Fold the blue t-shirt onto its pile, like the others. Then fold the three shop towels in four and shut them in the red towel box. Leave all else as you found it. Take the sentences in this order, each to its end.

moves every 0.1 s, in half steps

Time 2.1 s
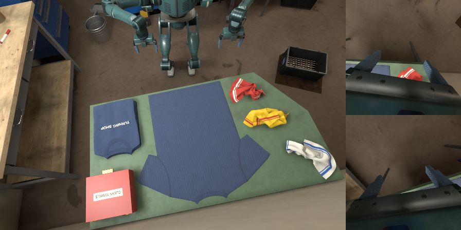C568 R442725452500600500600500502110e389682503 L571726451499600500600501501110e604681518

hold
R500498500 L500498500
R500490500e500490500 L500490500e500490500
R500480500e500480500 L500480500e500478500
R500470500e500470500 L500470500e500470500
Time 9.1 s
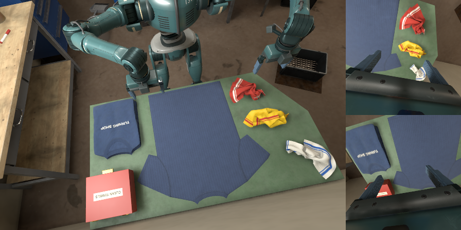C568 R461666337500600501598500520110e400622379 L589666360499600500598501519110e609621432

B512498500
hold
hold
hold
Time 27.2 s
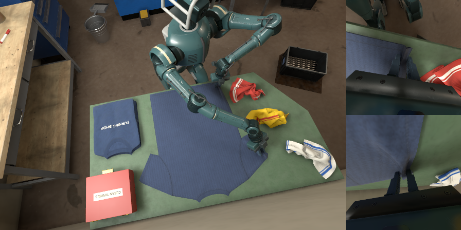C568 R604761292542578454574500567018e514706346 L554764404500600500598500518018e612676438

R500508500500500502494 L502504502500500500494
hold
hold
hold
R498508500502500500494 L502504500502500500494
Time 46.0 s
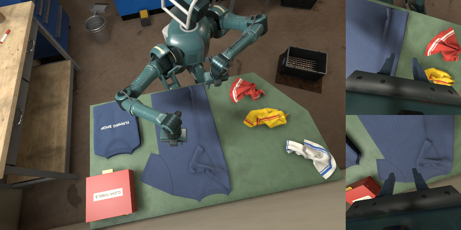C568 R486710297500600491600500500045e430684343 L538712372498600509598500518044e587664423

R498490506 L514492496
hold
hold
hold
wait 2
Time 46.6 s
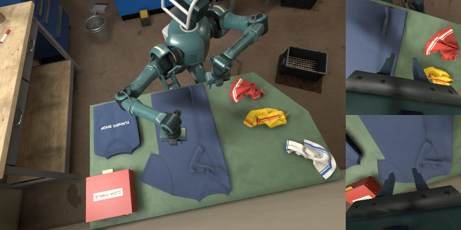C568 R486709297500600491600500501045e430683343 L539712372499600509598500518044e588664424

B499499495
B499498487
B498497477
B497495468
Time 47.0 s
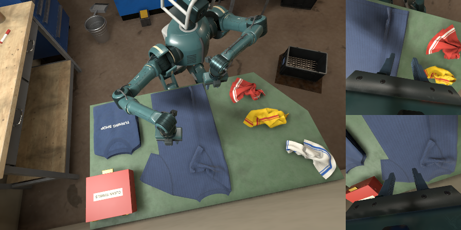C568 R479709298500600491600500497045e425683346 L535712370499600509599500514044e586664421

B496494460
B496493452
B495493445
B495492438
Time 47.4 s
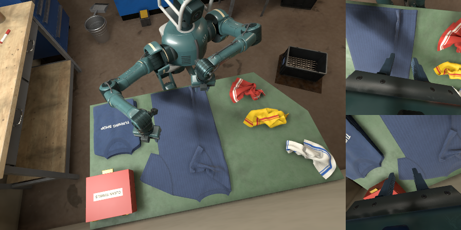C568 R454709302499600491598500483045e407683357 L519712366500600509600500500044e576664409

B494491433
B493490428
B493489425
B493489422
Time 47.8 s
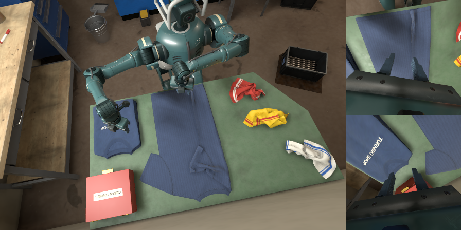C568 R421709314497600492593500464045e382683380 L497712364502600509598500481044e559664393

B493489421
R502500500 B492489420
B492489421
B493490423
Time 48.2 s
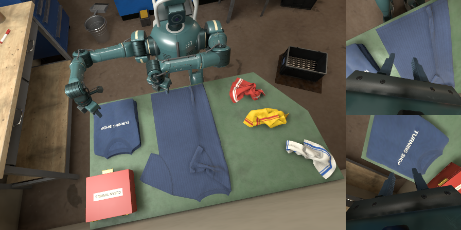C568 R384709338495600493582500443045e362683412 L470712368504600508591500458044e536664381

B493490427
B493491430
B494491435
B495492441
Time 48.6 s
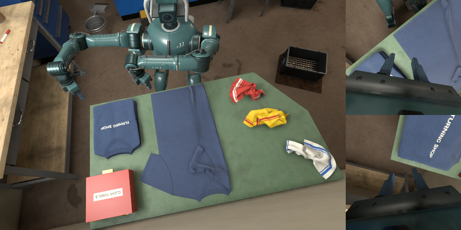C568 R353709370494600494565499424045e351683443 L443712379506600507578500437044e515664375

B496493448
R500500500 B496494455
B497495464
B498496473
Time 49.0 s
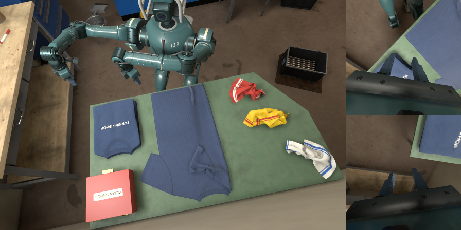C568 R339709392493600495554500416045e347683464 L430712387507600506568500427044e500664374

B498497482
B499498491
hold
hold
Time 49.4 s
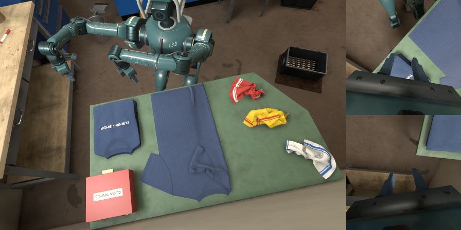C568 R336709398493600495551500414045e347683469 L427712390507600506565500424044e496664374

hold
hold
hold
hold
B502500500
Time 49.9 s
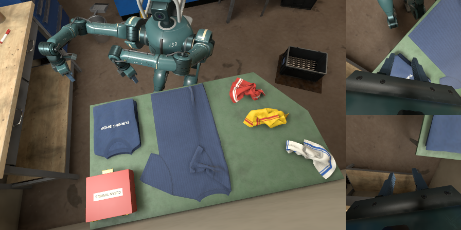C568 R336709397493600495551500414045e347683469 L427712390507600506565500424044e496664374

B510502500
B523505499
B531506498
B528505499
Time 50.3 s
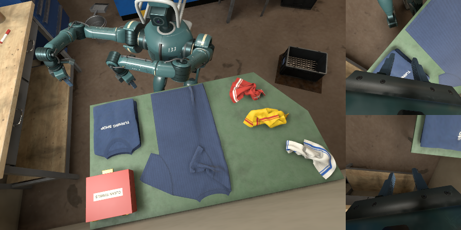C568 R335709389493600495551500414045e346683461 L425712381507600506565500424044e495664366

B515503500
hold
hold
hold
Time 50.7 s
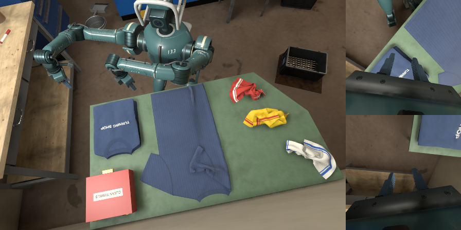C568 R334709386493600495551500414045e345683457 L425712378507600506565500424044e494664362

hold
hold
hold
R518500498500496500500 L510500482498498502500
R540500497502490500500 L521500460494494504500
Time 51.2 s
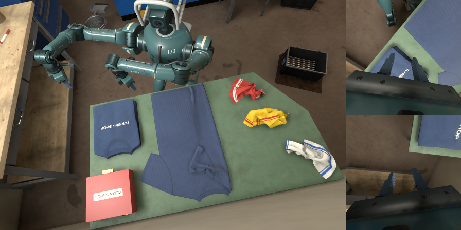C568 R335709386493600495552500415045e345683457 L425712376506600505566500424044e496664361

R566502495502482498500 L535502435492490506500
R584504494502478498500 L542504417490486508500
R592508494502476498500 L542506409488486510500
R592508494502476498500 L538506409486486510500e560500481
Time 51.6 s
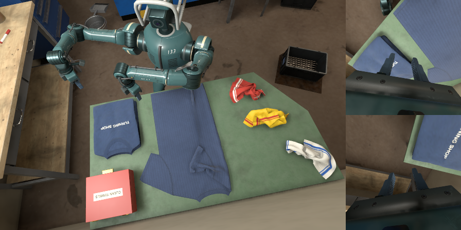C568 R352710384494600496565501424045e345683456 L434712359500600498572499431044e508664355

R590510494502476496500 L534508411486486508500e554502485
R590514494502476496497 L530510411488486510497e548506487
R588516494502476498500 L528512413488486510500
R586516494502476498500e509480472 L526512413486484510500
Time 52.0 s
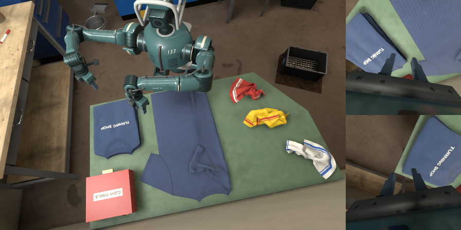C568 R370713384496600497576501435042e346681451 L440715342494599489579498439041e519666352

R584518498504476496500 L522514415486484510500
R584520498504476496500 L520514418486486508500
R582522498502476496500 L516516418488486508500
R580522498502474498500 L516518418488486510500
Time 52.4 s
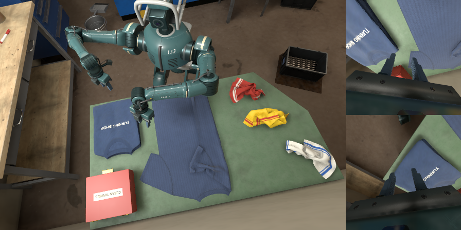C568 R388717383498600499587501450042e348677443 L445718323489597479585498448041e525670349

R580522500502476498497 L514518422486486510500e516514494
R580524502502476496500e519484458 L512518424486488510500e510512494
R576528502500476498500e521486456 L506522424486492508500e504518492
R574534500500476498500e523490449 L502528424486496506500e498524490
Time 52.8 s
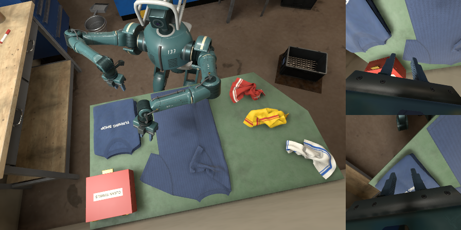C568 R408723383499600500595500469039e352674433 L448723303485593467590500457041e527673348

R574540500500476498500 L498536426486498506500e492526490
R572544502500476500500 L492542428486498506497
R572550502500476500500 L488550428486498506500
R572556502500474498500 L484556428486498506500
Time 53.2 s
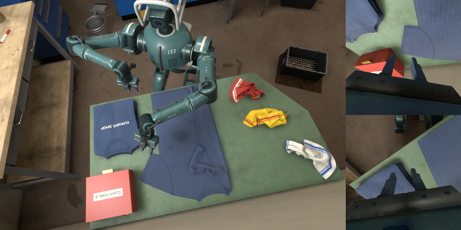C568 R424733384499600500599501487039e359674420 L447732287481589457591500459038e524681345

R568562502500476498500 L480560428486498506500
R566564503498476500497e545512437 L474564431486498508500
R566566505498476500500e549516437 L470568431486498508500
R564566505500476498500e549524441 L471566435486498506500
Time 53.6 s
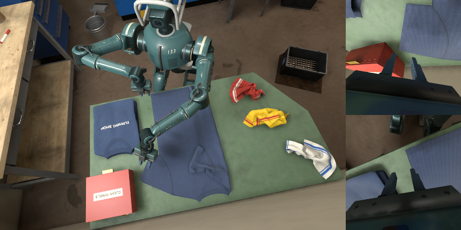C568 R439747385499600500600501506036e368677406 L443746271478583449592500461038e514692344

R550554505500482498500 L475554451488498504500
R534536503500488498500 L481536466492498504500
R516518502 L490516482
R504506500500498500500
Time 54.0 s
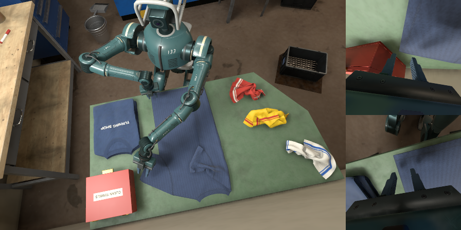C568 R446756385500600500599500516036e375681398 L439755263477579444592500462038e505701346

hold
L500500502
hold
hold
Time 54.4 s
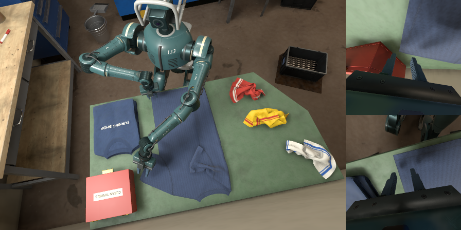C568 R446756385500600500599500516036e375681398 L439755263477579443592500462038e505701346

R500502502 L500504500
R500508504 L502508500
R502514506500498500500 L504512500
R502516506 L506514500500498500500
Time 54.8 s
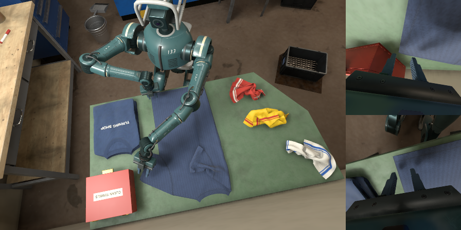C568 R447758386500600500599500517036e375682398 L439757263477579443592500462038e506702346

R502518506500498500500 L506516502
R502518506 L508518502
R502518508 L508518500500498500500
R502518508500498500500 L508518500
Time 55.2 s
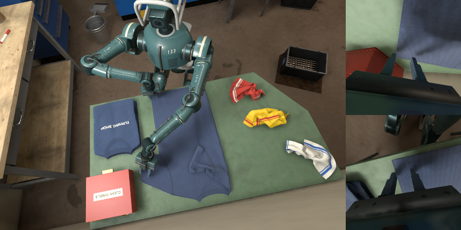C568 R447762387500600500598500518036e376684397 L441760263477579443593500463038e507703345

R502514506 L504514502
R500510502 L504508502
R500504502 L502502500
hold
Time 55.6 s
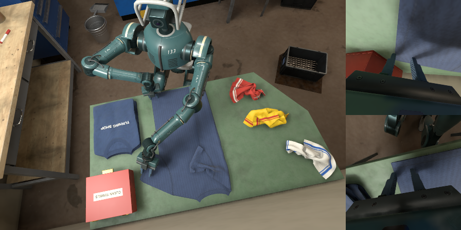C568 R447764388500600500598500519036e376686396 L442762264478579443593500464038e508704345

hold
hold
L500500500
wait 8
L500504500
L500506500
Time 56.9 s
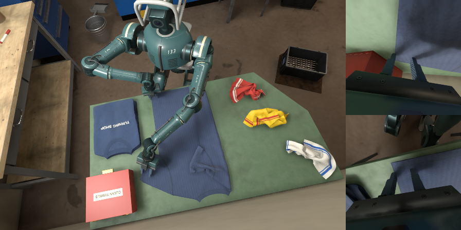C568 R447764388500600500598500519035e376686396 L442763264478579443593500463038e508704345

hold
L500504500
hold
L500504500500498500500
hold
L500504500500500500500
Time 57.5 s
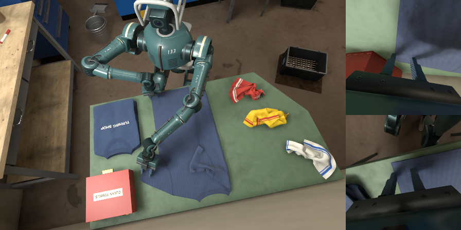C568 R447764388500600500598500519035e376686396 L442763264478579443593500464038e508704345

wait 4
L500506500
hold
hold
R502504500500500500492 L502506500500500500491
R504504502500500500490 L504506498500500500490e500492500
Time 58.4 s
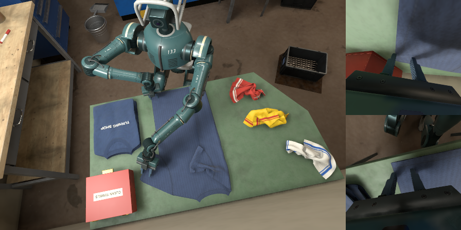C568 R447764388500600500598500519035e376686396 L442763264477578442593500464032e508704345

R506502502 L506506498502500498491e500498502
R504504500500500502490 L508506498502500498490e504504500
R506504500500500500490 L508506498e506500500
R506504500500500500494 L508506498500500500493
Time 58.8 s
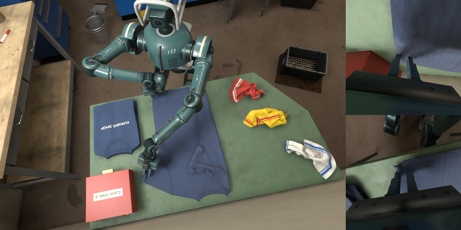C568 R449764389500600500598500519016e378686395 L443763263478579442593500464018e509703345

R506504502 L508506496
R506504502502500500494 L508506496502500500494
R508504502502500500494 L510506496502500500494
R508504502 L512506498
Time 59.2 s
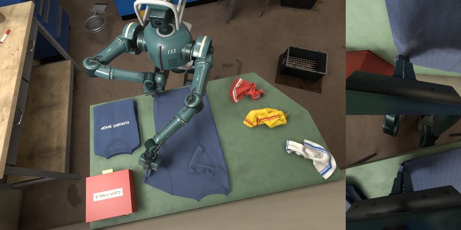C568 R450764389500600500598500519004e379686394 L444763263477579442593501464004e510703345

L508506498
hold
hold
hold
hold
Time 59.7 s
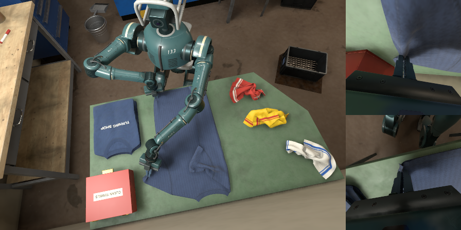C568 R451764389500600500598500519004e379686394 L445763262477579442593501464004e511703344

R502500500 L508496502502496498500
R506496500502500500500 L518484504502492498500
R508490502504500502500 L530466505502490498500
R510484502504500502500 L538452507504488498500
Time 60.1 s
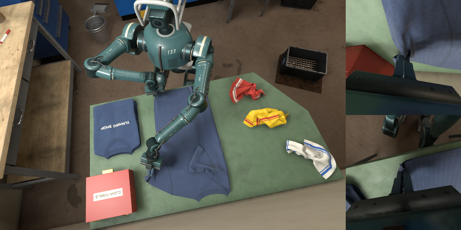C568 R452763389500600502598500519004e381685393 L449759263481579442595500468004e514700344

R514482502504500500500 L542448509504486500500
R514482502504500500500 L542450509504484500500
R514482502504500502500 L542452507506484498500e524462501
R514482504506500502500 L542454509506484498500e524462503
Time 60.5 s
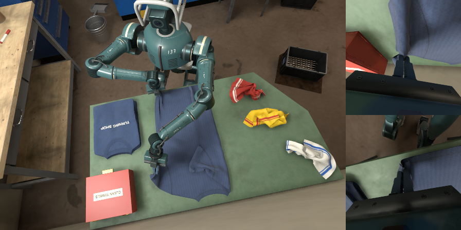C568 R455758390499600505598500519004e383684392 L459747265489582444598500481004e522691343

R514482504506500500500 L546452509506482500500e528466503
R516482504506500500500 L550448509506480500500e530468505
R518482504506500502500 L550446509506480500500e530468507
R518482504506500502500 L550446509506482500500e526466507
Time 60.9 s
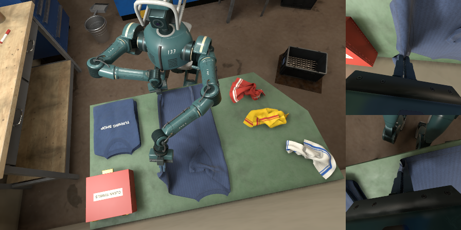C568 R458755390498600509598500519004e387682391 L469737267496584446600501493004e529684344

R518482502506500500500 L550448509506482500500e524470507
R518484504506500500500 L552454511508480500500
R520486504506500502500 L552460509508480500500
R520488504506500502500 L552466509506480500500
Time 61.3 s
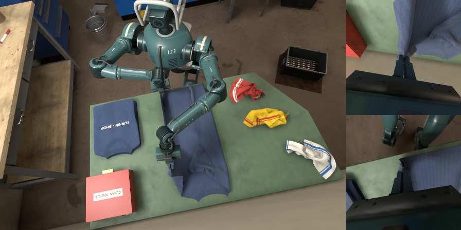C568 R463750391497599514598500519004e391681389 L481725269504587451600501510004e534678346

R520492504506500502500 L552478509506482500500
R520496504506500500500 L552488509506482500500
R518502502504500500500 L552504509506480500500
R518506504504500502500 L552518511506480500500
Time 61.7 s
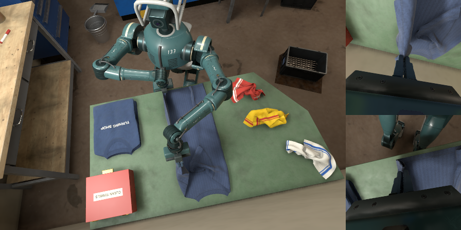C568 R467750392496598518598500519004e395682387 L493724271511589456597500524004e540677347

R520510504504500502500 L554530511504482500500e534504505
R520512504504500500500 L554538509504482502500e534508505
R518514504504500500500e520506494 L554544509506482502500e534514503
R518516504504500500500e522506492 L552548509506482502500e532518503
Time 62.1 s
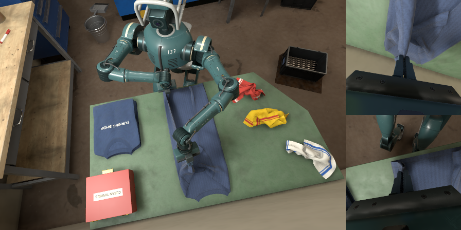C568 R471753392496598521598500519004e400684385 L505733273516591461593500537004e548679348

R518518504504500500500 L552548509506482502500e530518503
R518516504504502500500 L552548509506482502500e530520505
R518514504 L550546509504482502500e528518505
R516514504502500500500 L548544509504484502500
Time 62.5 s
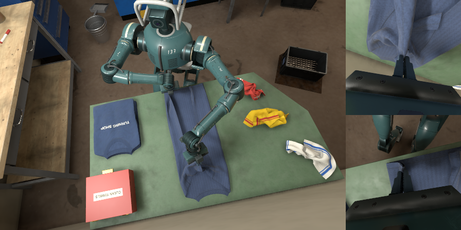C568 R476756393496597524598500518004e404686384 L517743275519592467587500550004e555683349

R514514502 L546544509504486502500
R514514502502500502500 L546544507502486502500
R516514504 L544546509502484502500
R514512504502500500500 L542546509504486502500
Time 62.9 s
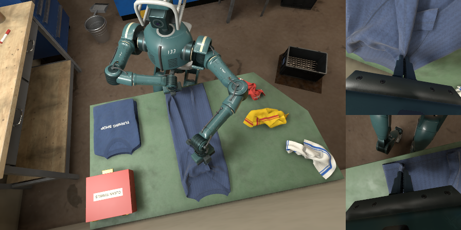C568 R479759394495597525598500519004e408688382 L527753277521593471581500559004e561688351

R510510502 L534536505504490502500
R508508502 L524524503502492502500
L512512502
hold
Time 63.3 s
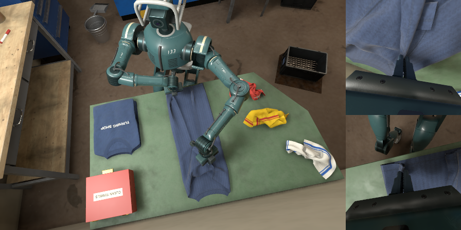C568 R480761394495597525598500519004e410689382 L531758278521594473578500563004e563690351

hold
hold
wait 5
R504500500 L504500500
R508500502502500500500 L508500500
